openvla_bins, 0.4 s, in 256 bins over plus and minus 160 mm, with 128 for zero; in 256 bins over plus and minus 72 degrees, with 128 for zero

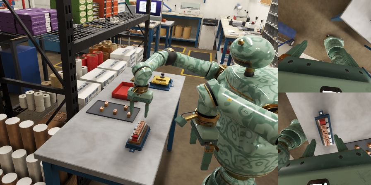R -1 99 1066, -7 90 43, -96 -18 23, 60. L 190 193 715, -6 90 44, -7 -44 90, 110. Base. Camera 721, 6 -90 -44

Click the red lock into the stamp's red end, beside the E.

130 118 128 128 128 128 139 128 128 128 128 128 128 255 128 128 128
